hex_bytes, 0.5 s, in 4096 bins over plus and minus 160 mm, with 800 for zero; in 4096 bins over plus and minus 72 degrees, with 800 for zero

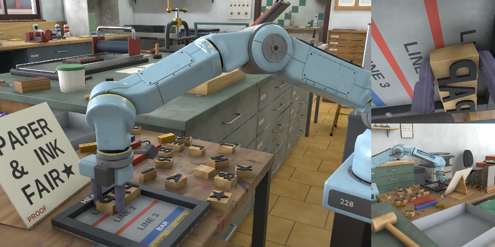R -132 362 621, 0 100 0, -88 0 47, 44. Base. Camera 388, 0 30 95, 100 0 0

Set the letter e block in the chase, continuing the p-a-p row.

79480E68380080080063F800800800
